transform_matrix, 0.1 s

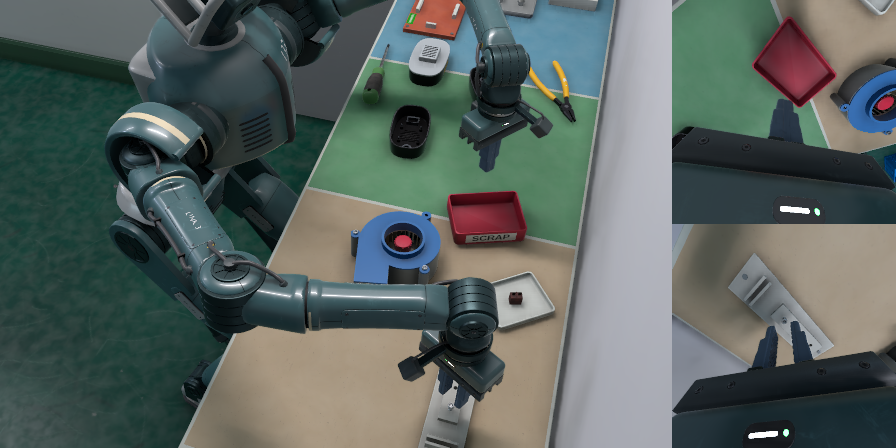R 586 -309 69, 0 -2 -100, -93 37 0, 20. L 489 107 121, 0 -1 -100, -51 -86 1, 0. Base. Camera 685 -856 1062, -30 58 -76, 90 44 -2
right matrix: -0.372 -0.928 -0.004 0.586 -0.928 0.372 -0.018 -0.309 0.019 -0.003 -1.000 0.069; gripper: 0.020
left matrix: 0.859 -0.511 0.002 0.489 -0.511 -0.859 -0.010 0.107 0.007 0.008 -1.000 0.121; gripper: 0.000
base: 0.000 0.000 0.000

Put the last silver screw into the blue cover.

right matrix: -0.365 -0.931 0.004 0.587 -0.931 0.364 -0.020 -0.309 0.017 -0.011 -1.000 0.069
left matrix: 0.862 -0.506 0.001 0.490 -0.506 -0.862 0.004 0.108 -0.001 -0.004 -1.000 0.121
